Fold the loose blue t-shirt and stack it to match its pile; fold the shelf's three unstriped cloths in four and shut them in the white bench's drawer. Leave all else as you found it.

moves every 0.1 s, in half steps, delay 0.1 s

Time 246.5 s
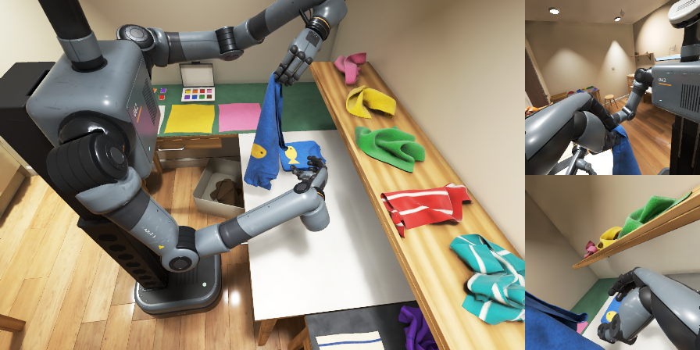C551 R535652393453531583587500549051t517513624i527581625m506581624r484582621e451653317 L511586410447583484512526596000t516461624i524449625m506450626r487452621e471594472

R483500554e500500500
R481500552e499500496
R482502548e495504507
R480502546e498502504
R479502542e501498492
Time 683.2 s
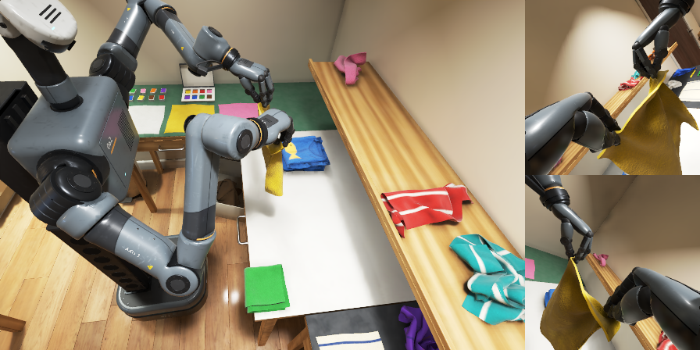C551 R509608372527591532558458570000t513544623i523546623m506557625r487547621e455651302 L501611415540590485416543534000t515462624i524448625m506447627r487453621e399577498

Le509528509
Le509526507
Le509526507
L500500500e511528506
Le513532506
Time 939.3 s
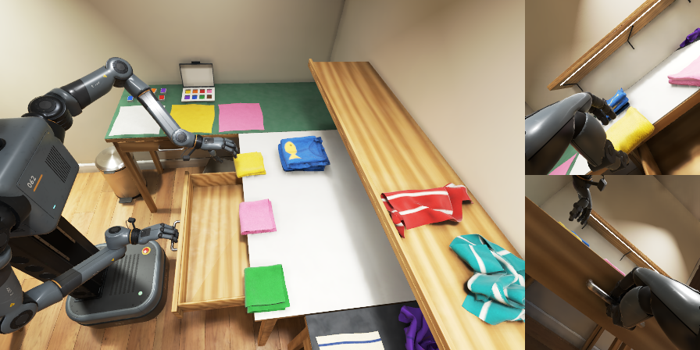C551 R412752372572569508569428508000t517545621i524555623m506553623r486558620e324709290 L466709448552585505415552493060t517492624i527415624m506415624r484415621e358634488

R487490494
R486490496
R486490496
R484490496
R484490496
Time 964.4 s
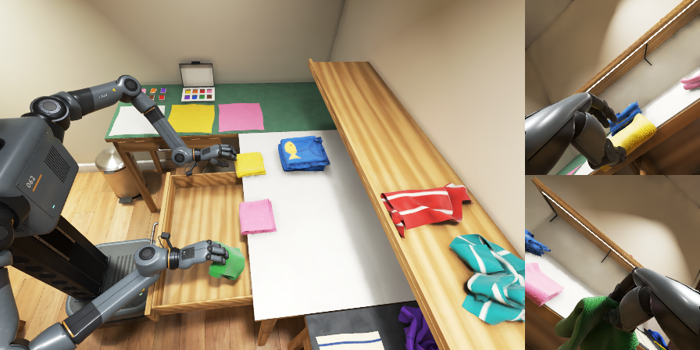C551 R472703332572569509568428509004t516534624i524554626m506556626r487548621e361680258 L468715449578562510439579491045t517484623i526423625m506422624r485422621e362650485

R500530500
R500530500
R502532500500500498500
R504532501
R504534501
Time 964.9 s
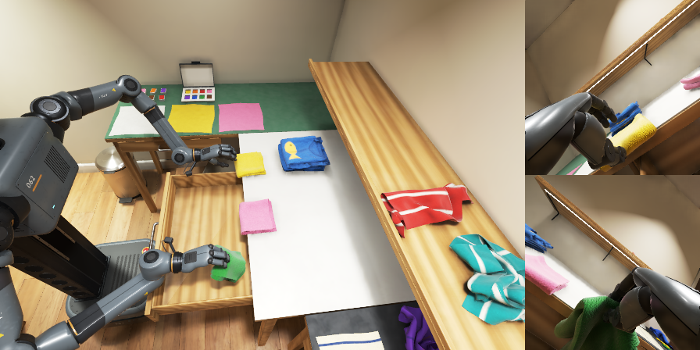C551 R472712332572568509568427509004t516534624i524554626m506556626r487548621e360685261 L469715449578562510439579491045t517484623i526423625m506422624r485422621e362650485

R508534501500498500500
R512534502500498498500e506512513
R516534502e510512516
R516534500e510514516
R514534502e508514515
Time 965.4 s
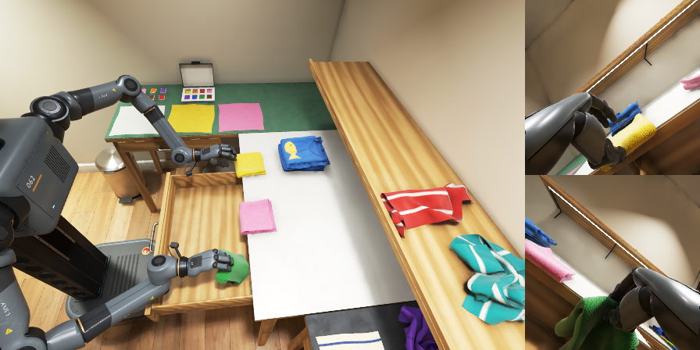C551 R476721332573568510567426510004t516534624i524554626m506556626r487548621e361689265 L469715449578562510439579491045t517484623i526423625m506422624r485422621e362650485

R508534501e506510513
R500534500500500502500e503506508
R492532499499500508500
R486532498498500512500
R480532497498500512500
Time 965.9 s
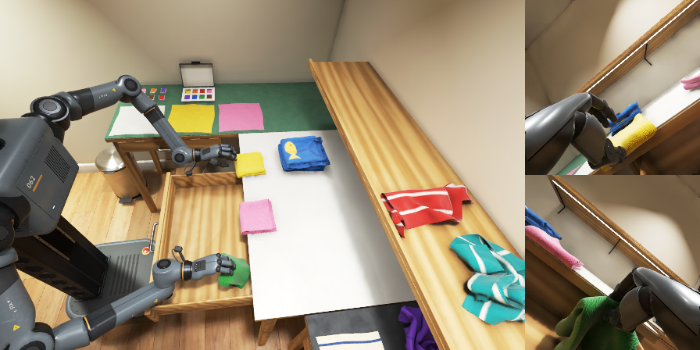C551 R475731332570571510570430510004t516534624i524554626m506556626r487548621e361691267 L469715449578562510439579491045t517484623i526423625m506422624r485422621e362650485

R478530499498500512500
R478526499498500512500t506541479
R474528498498500514500
R470530498498500516500
R470530500498500516500
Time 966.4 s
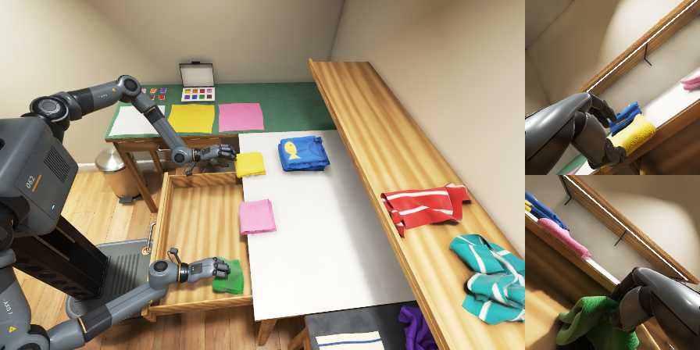C551 R470737331562578508577438511004t516534624i524553626m506555626r487548621e359691266 L469716449578562511439578491045t517484623i526423625m506422624r485422621e362650485

R464532501498500516500
R457532504500500516500
R494494499500500500500
R496496499
hold
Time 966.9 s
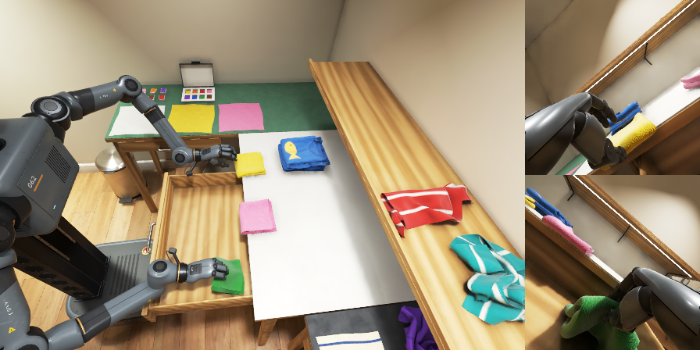C551 R469737331559580508579440511004t516534624i524553626m506555626r487548621e358690265 L468716449578562510439579491045t517484623i526423625m506422624r485422621e362650485

hold
hold
L500502502
R500500502
L498500502
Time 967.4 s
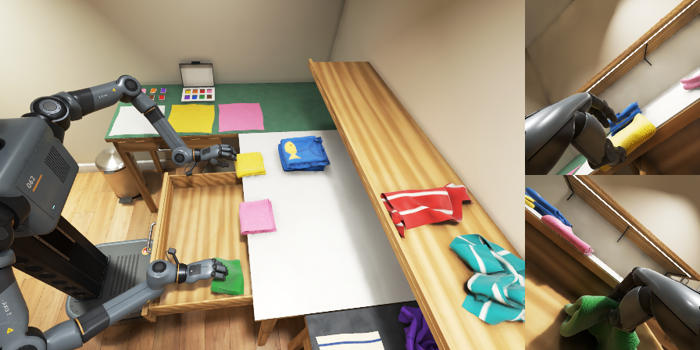C551 R469737330559580507579440511004t516534624i524553626m506555626r487548621e358690265 L468715449578562510439579491045t517484623i526423625m506422624r485422621e362650485

hold
hold
hold
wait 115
R500498500500500502500
R500494500499500506500
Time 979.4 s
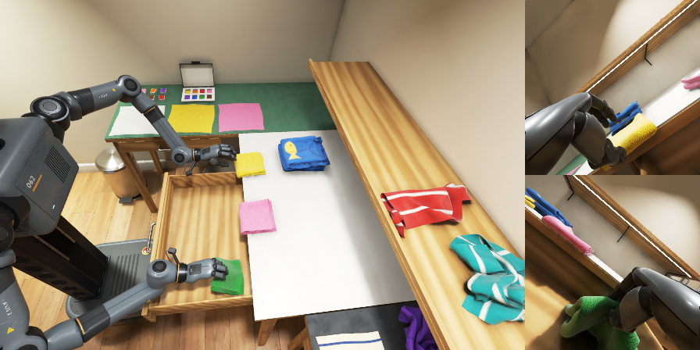C551 R469737331559580508580441511004t516534624i524553626m506555626r487548621e359690265 L468715449578562510439579491045t517484623i526423625m506422624r485422621e362650485

R500492502499500508500
R500492502499500508500
R498492502499500508500
R496492501499498508500
R496494501499498510500
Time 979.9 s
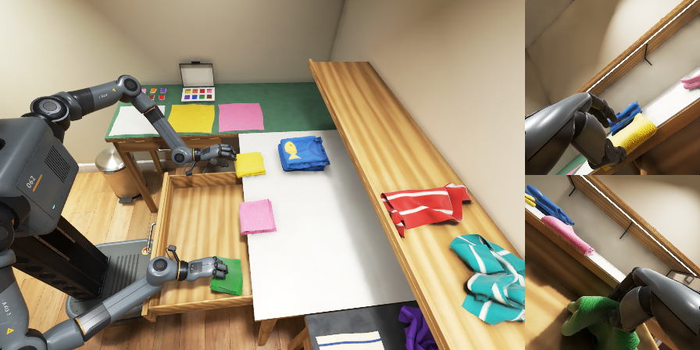C551 R468736331553585507584447512004t516534624i524553626m506555626r487548621e361687263 L468715449578562510439579491045t517484623i526423625m506422624r485422621e362650485

R496496501498500512500
R490498501499500510500
R482500501499500510500
R474500500498500512500
R470498498498500512500
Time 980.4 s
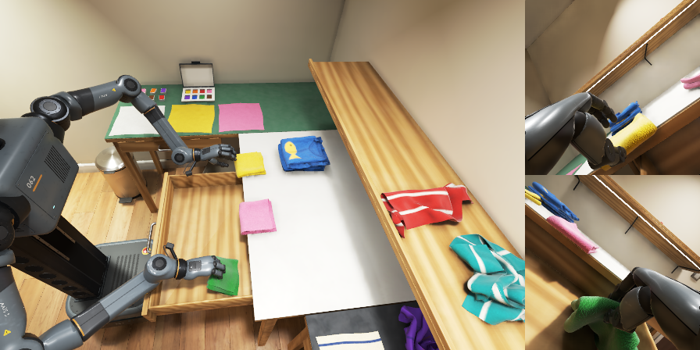C551 R464735331544589506589455512004t516534624i524553625m506555626r487548621e362683260 L468715449578562510439579491045t517484623i526423625m506422624r485422621e362650485

R470500498499500510500
R474502496499500510500
R476504497499500508500
R476506497499500508500
R478510497497500508500e497488492
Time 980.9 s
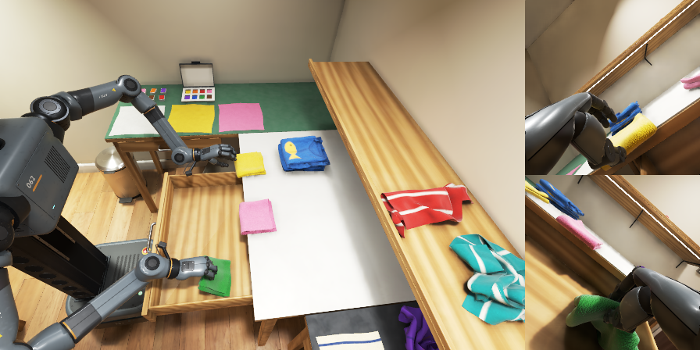C551 R456736330537593505592463512004t516533624i524553625m506555625r487548621e360680257 L468716449578562510439579491045t517484623i526423625m506422624r485422621e362650485

R478512499499500508500e499490494
R478512499499500508500e497492493
R480512497499500508500e495494493
R482512497499500508500e499494496
R484514498499500508500
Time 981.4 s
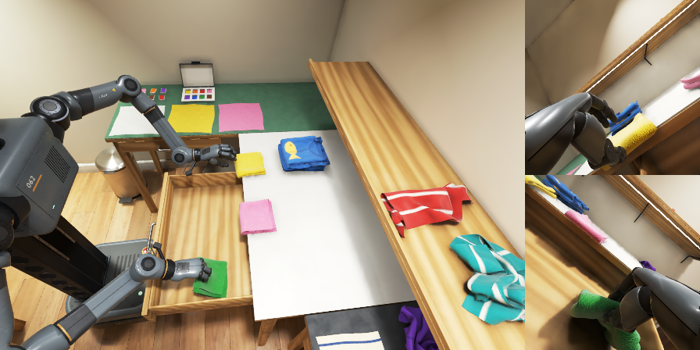C551 R450740329530595504594469513004t515533624i524553625m506555625r487548621e359678256 L468716449578562510439579491045t517484623i526423625m506422624r485422621e362650485

R486512498499500510500
R486512498499500510500
R488512498499498508500
R488514498499498508500
R490512499499500506500
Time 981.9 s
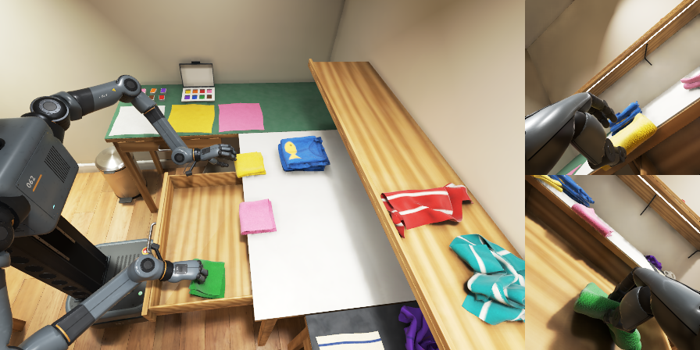C551 R447744329523597503596477514004t516533624i524553625m506555625r487548621e359677255 L468715449578562510439579491045t517484623i526423625m506422624r485422621e362650485

R494508499499500506500
R496506499
hold
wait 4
R500500502
hold
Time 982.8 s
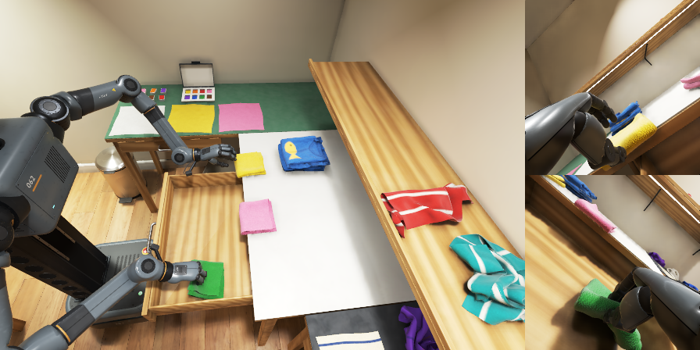C551 R446745329521598503597479514004t516533624i524553625m506555625r487548621e359677255 L468715449578562510439579491045t517484623i526423625m506422624r485422621e362650485

hold
hold
hold
hold
R500498500
hold
hold
R500500500
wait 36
R496502499
R494506499500500502500
R490510497499500504500
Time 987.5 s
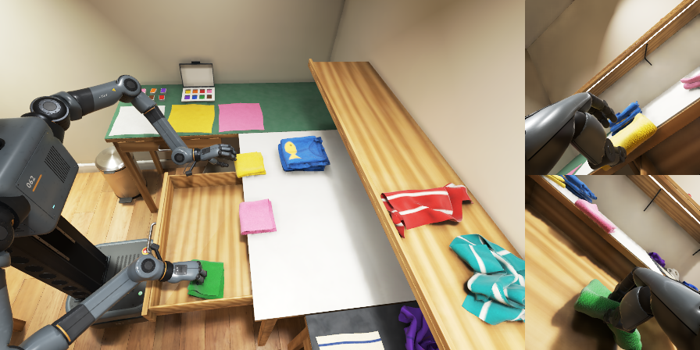C551 R445745329520598502597479514004t516533624i524553625m506555625r487548621e359677255 L468715449578562510439579491045t517484623i526423625m506422624r485422621e362650485

R488512496499500506500
R488512498501500506500
R490512499501502506500
R490512499499502506500
R492512499499500506500
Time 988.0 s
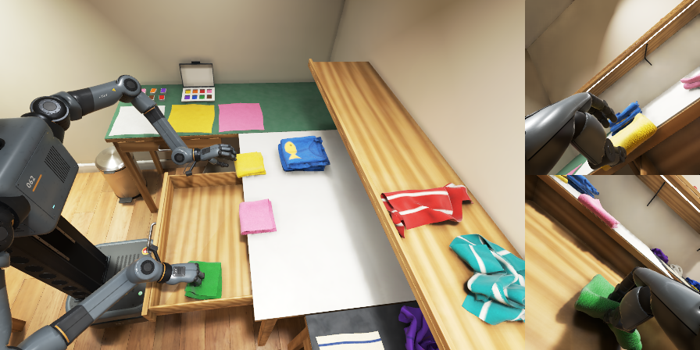C551 R442749328516599502598484513004t515533624i524553625m506555625r487548621e359677255 L468715449578562510439579491045t517484623i526423625m506422624r485422621e362650485

R492510499499498506500
R494508499
R498504500500500502500
hold
R500500500
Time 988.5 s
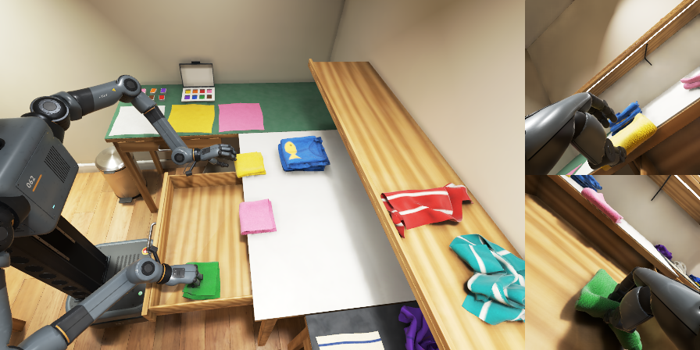C551 R441751328513599502598487513004t515533624i524553625m506555625r487548621e359678255 L468715449578562510439579491045t517484623i526423625m506422624r485422621e362650485

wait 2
R498500500500500502500t507541480
Rt505532487i499484493m500493496r500506501
R498500500t502505497i501508500m500510499r499515502
R496502501500500502500t501483499i502525500m500526500r497531501
Rt501476499i503528499m500522499
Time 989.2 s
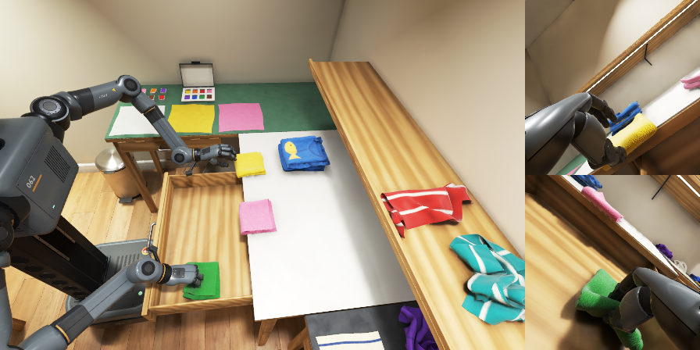C551 R440751328511599502598488513014t516532623i525561626m506565625r486563623e359677255 L468715449578562510439579491045t517484623i526423625m506422624r485422621e362650485

R496500499500500502500t501473500i503526498m500518500r499516499
Rt500487500i501511499m500508500r499509499
R496500499500500502500t500497500i500502500m500504500
R494498499t500502500r500503499
R494498499
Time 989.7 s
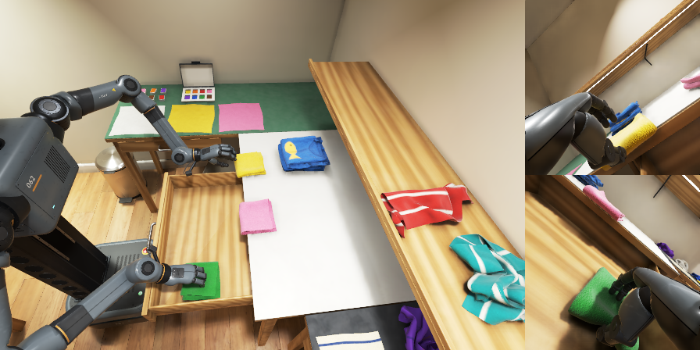C551 R439751328510599502599490513056t517509624i527583625m506583625r484583621e359677255 L468715449578562510439579491045t517484623i526423625m506422624r485422621e362650485

R494498499500500502500
R494496499t500501500
R494496499
R494496499
R496496499
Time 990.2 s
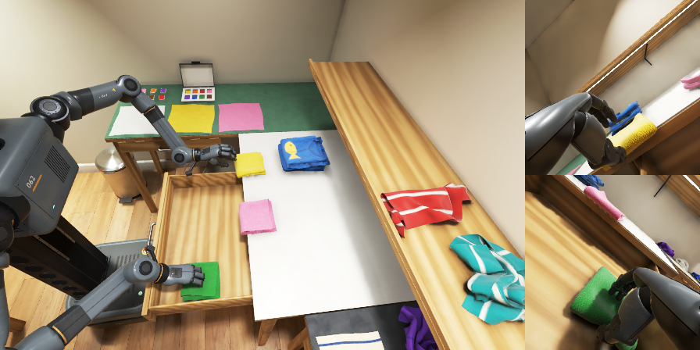C551 R437750328509600501599491513055t517511623i527582625m506583624r484582621e358676254 L468715449578562510439579491045t517484623i526423625m506422624r485422621e362650485

R498494500e507490497
R498488500
R498484500500500498500
R496480499
R496476499498500498500
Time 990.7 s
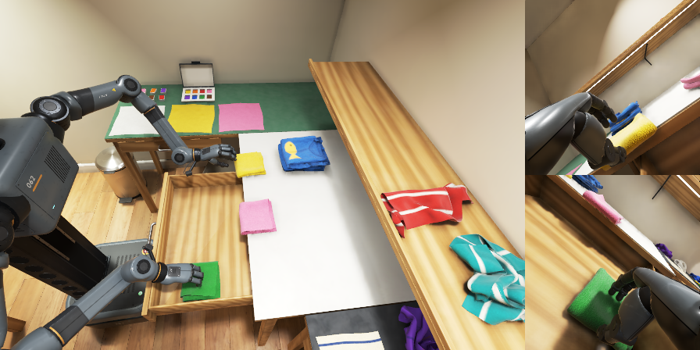C551 R437747327510599502599490513055t517511623i527582625m506583624r484582621e358673253 L468716449578562510439579491045t517484623i526423625m506422624r485422621e362650485

R498472500501500496500
R500472500501500496500
R500470502501500492500
R501468504502500488500
R505466507502500488500
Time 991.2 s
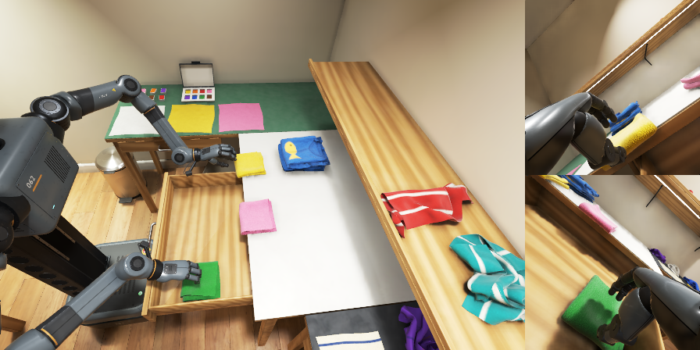C551 R437738328517599502598483513055t517511623i527582625m506583624r484582621e357670251 L468715449578562510439579491045t517484623i526423625m506422624r485422621e362650485

R507464507502500488500
R509462509502500486500
R509464509500500486500
R505478507
hold
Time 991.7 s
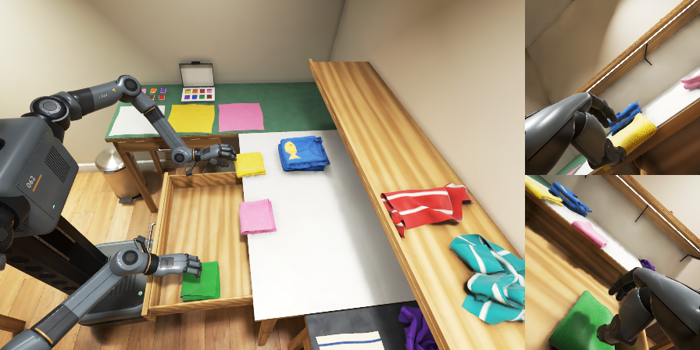C551 R439729330527596503595473513055t517511623i527582625m506583624r484582621e356670250 L468715449578562510439579491045t517484623i526423625m506422624r485422621e362650485

hold
hold
R507494493500500502500e507484495
R514486484501500504500
R519484480501500506500
R523482477499500506500
